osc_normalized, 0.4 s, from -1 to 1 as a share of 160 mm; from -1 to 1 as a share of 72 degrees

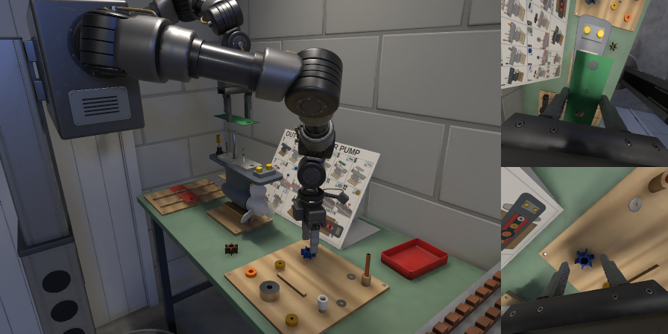R 487 -355 45, 0 0 -100, -41 -91 0, 58. L 446 -67 357, 0 1 -100, -100 -3 0, 57. Base. Camera -77 -959 560, 50 80 -34, 84 -54 -3

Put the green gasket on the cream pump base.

[0.000, 0.000, 0.000, 0.000, 0.000, 0.000, -0.05, 0.008, -0.020, -0.148, 0.000, 0.000, 0.000, 0.13, 0.000, 0.000, 0.000]
